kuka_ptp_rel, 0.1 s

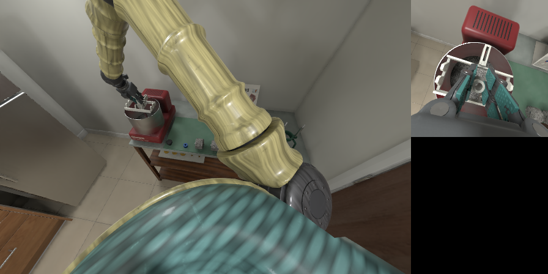R joints 127 -5 8 83 138 37 88, 929 -179 307, 29 -31 -90, -73 -68 0, 21. Torso joints 799. Base. Head -39 52. Camera 109 -49 841, 47 -39 -79, -64 -77 0

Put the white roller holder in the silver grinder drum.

PTP_REL {A1 -0.18, A2 0.24, A3 -0.09, A4 -0.11, A5 -0.13, A6 -0.12, A7 -0.12}
GRIP(1.4)
